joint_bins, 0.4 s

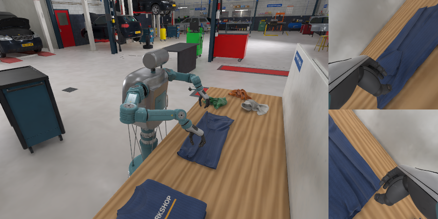R joints 107 72 -105 111 66 -51 40, 533 -331 932, 0 0 -100, 99 16 0, 26, tips 15 26 124, 21 67 125, 4 68 125. L joints 67 57 -58 133 53 -84 53, 447 198 931, -7 2 -100, -96 26 8, 26, tips 15 -26 124, 21 -68 126, 4 -68 125. Torso joints 262. Base. Camera 738 -1222 1623, -37 81 -45, 91 41 -3

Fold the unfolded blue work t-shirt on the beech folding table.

128 127 128 127 129 128 127 70 128 128 128 128 128 128 128 128 128 128 128 128 127 128 128 128 70 128 128 128 128 128 128 128 128 128 128 108 64 148
